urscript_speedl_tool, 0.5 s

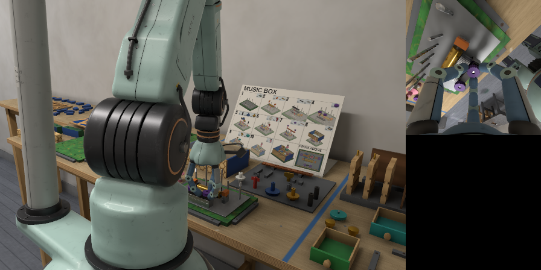R 15 406 773, -1 100 -1, -51 -1 -86, 25, tips 0 -20 147, 18 10 147, -18 11 147. Base. Camera 466, 0 30 95, 100 -1 0

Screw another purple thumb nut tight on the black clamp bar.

speedl(in_tool([0.001, 0.001, 0.000, 0.00, -0.01, 0.62]), a=5)
rq_move(244)
set_thumb([0.000, 0.018, -0.009])
set_index([-0.022, -0.013, -0.011])
set_middle([0.022, -0.013, -0.011])
set_base([0.000, 0.000, 0.000])
